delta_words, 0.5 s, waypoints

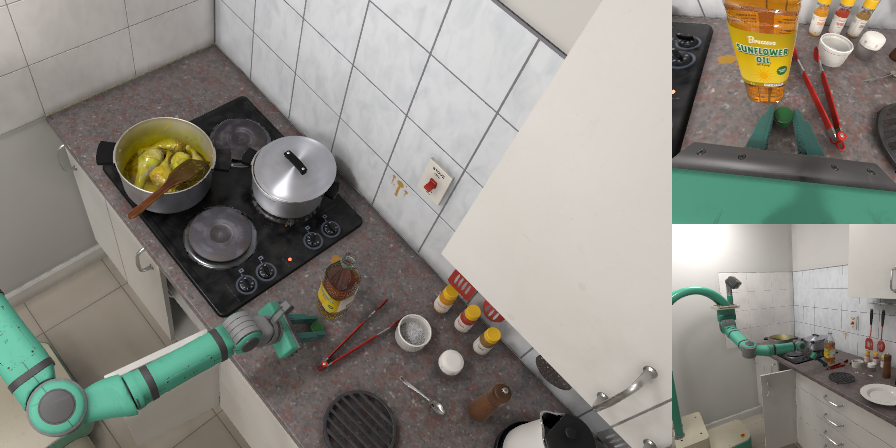R 189 1472 610, 69 64 35, 45 0 -89, 35. Camera 2394, 14 84 53, 99 -16 0

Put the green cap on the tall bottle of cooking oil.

R left 1 up 25 away 2 ccw 1 close 10
